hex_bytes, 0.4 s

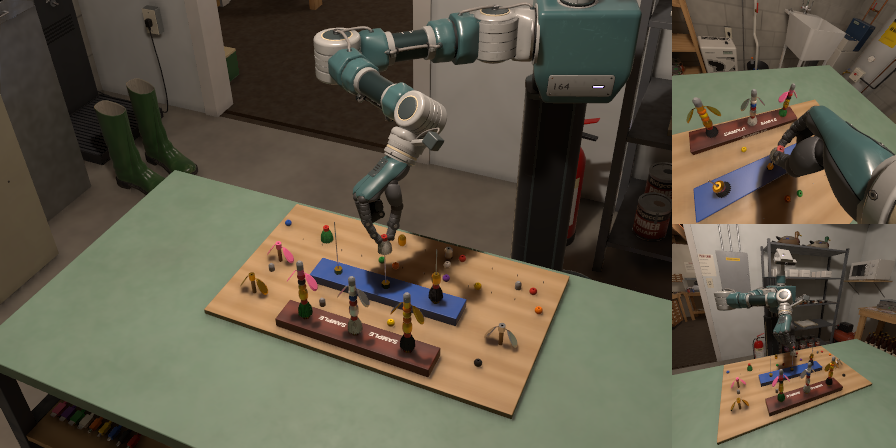R 27 899 1098, 11 93 -34, -96 0 -29, 0, tips 16 36 124, 16 57 125, 7 45 63, -10 43 56, -22 42 51. Base. Camera 1054, -4 62 78, 100 6 0

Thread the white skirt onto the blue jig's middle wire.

718804A47800800800FFF800800800800800800800800800800800800800800800800800800
